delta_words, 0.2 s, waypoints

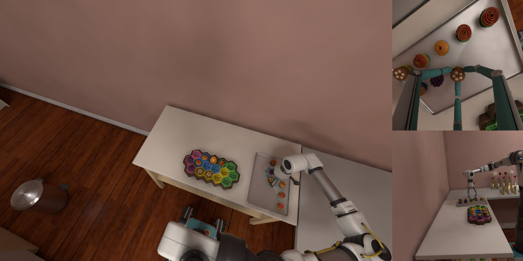R 450 1043 280, 0 100 0, -99 0 -16, 33, tips 0 -23 200, 20 11 199, -20 12 200. Base. Camera 1088, -1 85 52, 100 1 0

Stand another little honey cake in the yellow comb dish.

R left 44 up 18 away 2 tipaway 0 close 15t500504499i495498499m505497498 B500500500
